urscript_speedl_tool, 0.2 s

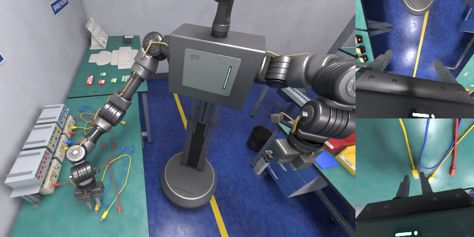R -350 849 247, 7 95 -32, 98 0 20, 27. L 321 431 236, 0 100 0, 99 0 14, 110. Camera 883, 4 71 71, 100 -5 0

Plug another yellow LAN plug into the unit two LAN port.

speedl(in_tool([0.000, 0.000, 0.003, 0.00, 0.00, 0.00]), a=5) # right
rq_move(193) # right
speedl(in_tool([0.000, 0.000, 0.000, 0.00, 0.00, 0.00]), a=5) # left
rq_move(0) # left
